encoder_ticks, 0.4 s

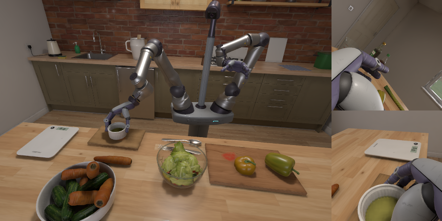R joints 26 14 101 92 -34 -36, 484 -567 955, 60 -7 -80, -10 -99 0, 80, tips 17 4 137, 27 101 138, 5 101 138, -16 98 134. L joints -84 -3 135 91 -89 12, 290 58 1202, 84 -51 -16, -53 -84 -10, 106, tips 17 12 136, 28 -115 137, 6 -116 138, -18 -116 134. Camera 1164 -382 1436, -87 7 -48, 6 100 3
2344,2211,3201,3092,1658,1633,80,17,4,137,27,101,138,5,101,138,-16,98,134,1095,2015,3580,3089,1035,2182,106,17,12,136,28,-115,137,6,-116,138,-18,-116,134

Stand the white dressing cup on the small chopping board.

2345,2220,3207,3070,1658,1660,66,20,36,134,26,81,138,4,91,137,-16,98,134,1095,2015,3580,3089,1035,2182,106,17,12,136,28,-115,137,6,-116,138,-18,-116,134
